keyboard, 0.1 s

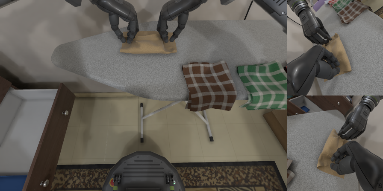R 89 295 387, 0 100 0, -100 0 9, 3, tips 15 38 124, 21 55 125, 4 56 125, -12 57 121, -27 59 109. L -60 296 384, 0 100 0, -100 0 -10, 3, tips 15 -38 124, 21 -55 125, 4 -56 125, -13 -57 122, -27 -59 109. Base. Head 0 49. Camera 1206, 0 88 47, 100 0 0

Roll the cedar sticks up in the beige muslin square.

R> f3 x1 L> f3 x1
